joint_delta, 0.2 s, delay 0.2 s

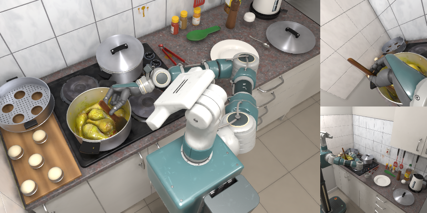R joints 71 49 -81 120 119 -18 36, 410 101 229, -49 83 -27, 86 51 1, 2, tips 14 38 124, 23 55 125, 5 54 125, -10 43 56, -22 42 51. Torso joints 764. Base. Camera -182 248 1084, 49 -30 -82, -52 -85 -1

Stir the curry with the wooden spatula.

R691528240558504777586498t503529486i498488495m500485492r500500500l500500500 B500500500
